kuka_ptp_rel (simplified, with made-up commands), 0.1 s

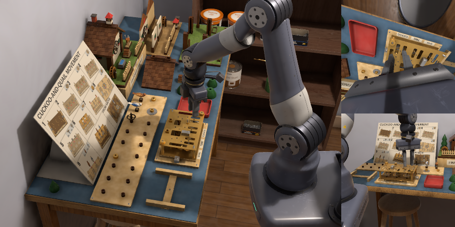R joints 45 31 101 -1 49 117, 336 -277 106, -1 0 -100, -31 95 0, 24. Torso joints 532. Camera 461 956 1160, -3 -76 -65, -100 3 0

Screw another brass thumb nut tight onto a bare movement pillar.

PTP_REL {A1 -2.61, A2 1.07, A3 -1.73, A4 0.33, A5 0.66, A6 -8.19}
